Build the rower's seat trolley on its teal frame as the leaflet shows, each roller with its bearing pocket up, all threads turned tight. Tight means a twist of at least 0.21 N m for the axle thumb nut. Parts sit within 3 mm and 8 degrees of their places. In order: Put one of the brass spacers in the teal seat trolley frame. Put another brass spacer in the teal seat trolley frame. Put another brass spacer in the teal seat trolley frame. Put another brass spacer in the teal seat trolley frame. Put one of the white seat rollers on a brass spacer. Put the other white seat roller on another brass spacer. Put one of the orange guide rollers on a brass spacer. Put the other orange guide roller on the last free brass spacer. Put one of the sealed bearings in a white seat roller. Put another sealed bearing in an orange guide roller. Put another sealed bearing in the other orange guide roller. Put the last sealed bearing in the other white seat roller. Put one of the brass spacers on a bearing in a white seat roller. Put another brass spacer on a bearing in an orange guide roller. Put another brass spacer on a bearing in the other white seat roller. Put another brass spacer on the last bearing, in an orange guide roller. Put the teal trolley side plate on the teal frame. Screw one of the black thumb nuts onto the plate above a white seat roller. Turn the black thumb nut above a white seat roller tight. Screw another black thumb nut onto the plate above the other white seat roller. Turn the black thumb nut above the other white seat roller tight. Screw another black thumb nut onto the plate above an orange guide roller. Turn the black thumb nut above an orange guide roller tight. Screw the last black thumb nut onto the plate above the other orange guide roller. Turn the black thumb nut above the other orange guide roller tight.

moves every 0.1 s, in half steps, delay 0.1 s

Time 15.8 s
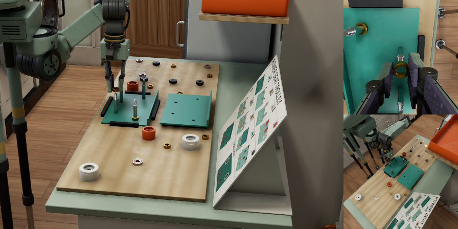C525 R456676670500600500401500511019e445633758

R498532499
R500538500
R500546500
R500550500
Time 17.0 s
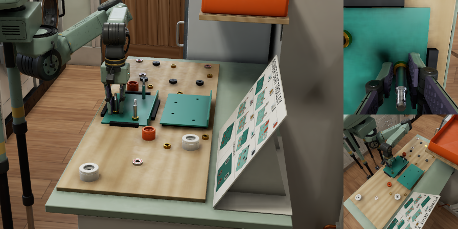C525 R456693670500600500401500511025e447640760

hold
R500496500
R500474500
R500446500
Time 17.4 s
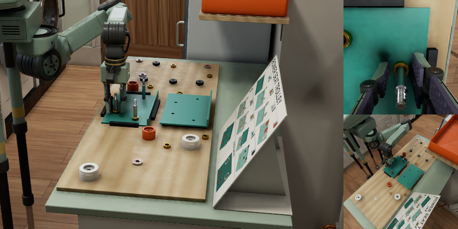C525 R456691670500600500401500511029e446639760

R502422501
R506416506501500503508
R525430522
R543454539
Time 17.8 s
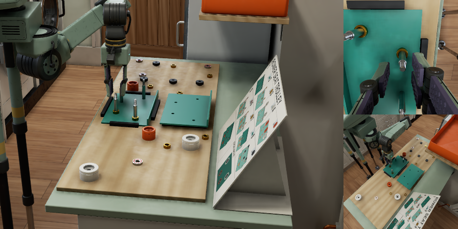C525 R458675672500600500401500511034e444633759

R562478553e477512522
R574494562e461496527
R578502566501498498500e466498522
R579502569e477506517
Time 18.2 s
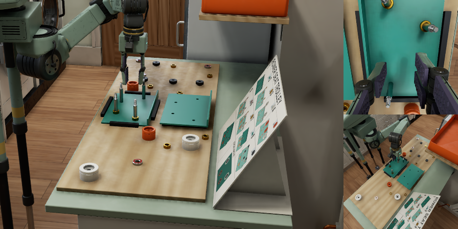C525 R474672685499600500401499511037e438634764

R577504568e476494512
R579508569e480490508
R576520565e494508506
R574534562
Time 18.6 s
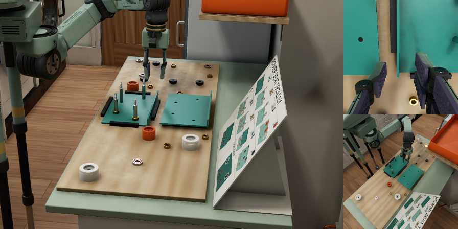C525 R490674699499600499401499510037e435635766

R573546563
R568550559
R557552550
R542550536
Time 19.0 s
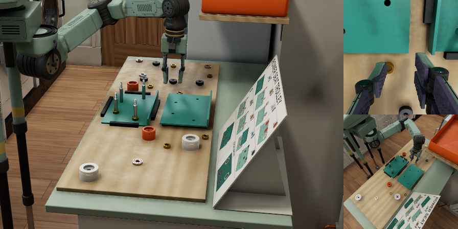C525 R506685712499600499401499510037e437642768

R524536519
R510520507
hold
hold
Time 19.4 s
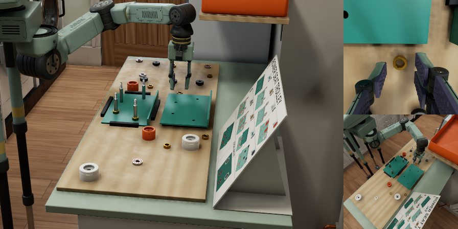C525 R508689714500600500401500510037e437645768

hold
R503514499
R503524499
R500526500
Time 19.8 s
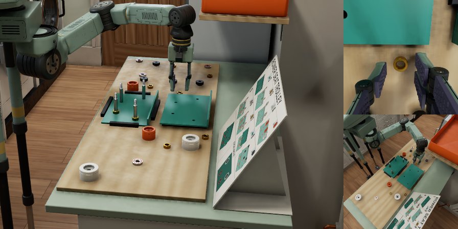C525 R508692714500600500401500510037e437646768

R500520500500500500473
R500512500
R500506500
hold
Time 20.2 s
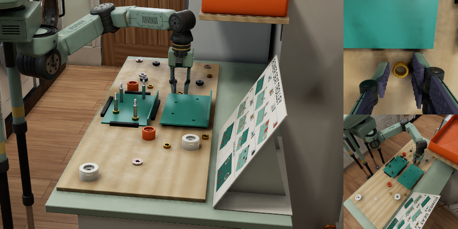C525 R508695714500600500401500510022e437647769

hold
hold
R496476498
R488452496
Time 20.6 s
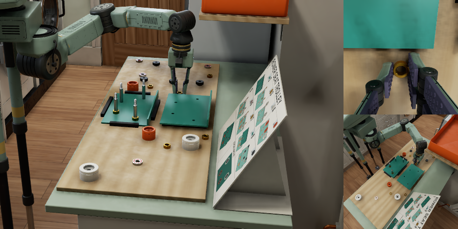C525 R508693714500600500401500510019e437646768

R469438490
R449434482e463436501
R433440476e453432503
R424446473
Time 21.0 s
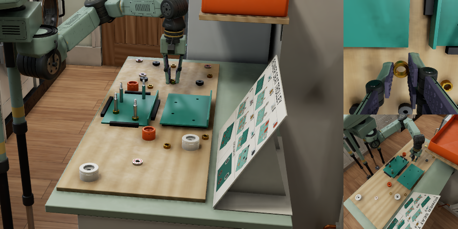C525 R498679710501600500401501510019e430635769

R419454473
R419464473
R429482476
R447498481
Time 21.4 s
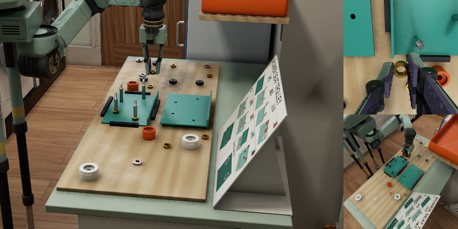C525 R481672705501600500401501510019e422630771

R472508490
R490508497
R498506499
hold
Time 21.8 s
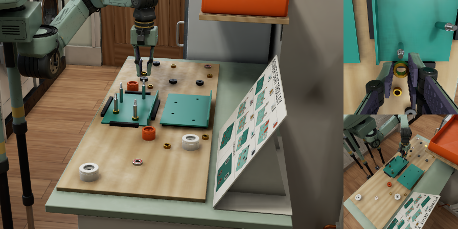C525 R477673703500600500401500510019e421631771

hold
hold
R500510491
R499520481
R499528486
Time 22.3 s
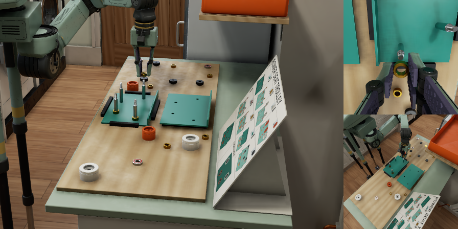C525 R477675702500600500401500510019e422631771

R500530496
R500534500
R500536500
R500546500
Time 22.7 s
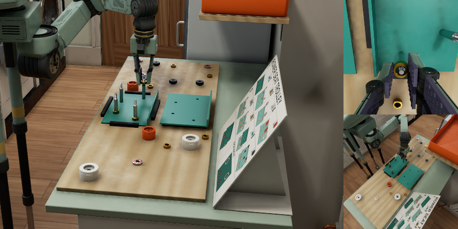C525 R477682701500600500401500510019e423634772

R500552500501500498500
R500546500
R500538500
R500520500
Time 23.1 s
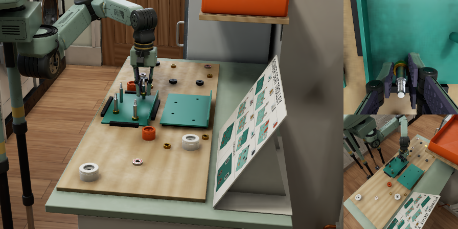C525 R477692701500600501401500510019e423638773

hold
hold
R500500500500500500510
hold
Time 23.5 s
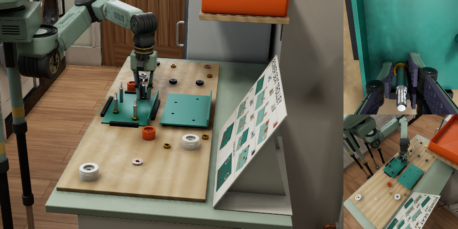C525 R477694701501600500401501510021e423639773

hold
hold
R500494500
R500470500
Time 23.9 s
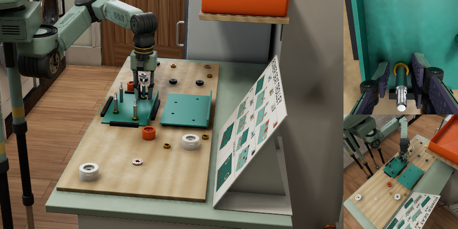C525 R477693701500600500401500510029e423638773

R499442502
R501420503
R504410509500500500508
R510432532
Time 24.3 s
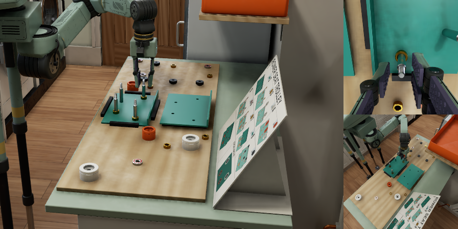C525 R477677702501600500401501511029e422632771

R517460559
R524492583
R529508599e468524517
R532516603e467520516
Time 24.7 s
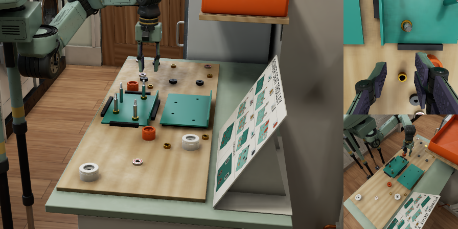C525 R482673718501600500401501511037e416635775

R533520605e461498509
R531522604502500501500e467498507
R529520604e480510508
R531520604e489518508
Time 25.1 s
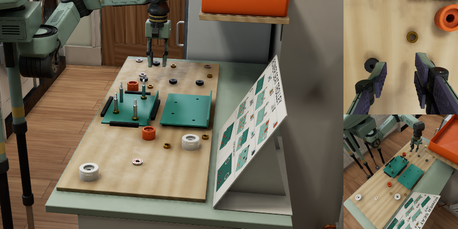C525 R489677741499600500401499511037e409637777

R532520603
R533522605
R532522603
R531520604500500500500
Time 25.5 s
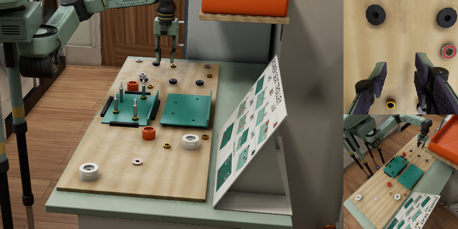C525 R496682764499600500401499511037e410641778

R531520600
R527526586
R520528565
R512524538
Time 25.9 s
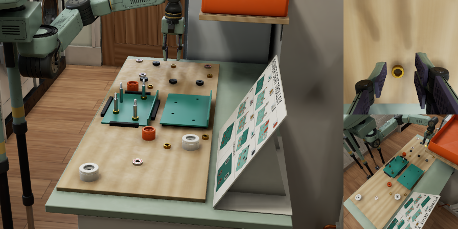C525 R502687782499600499401499511037e414645778

R507516513
R504508500
R501504498
hold
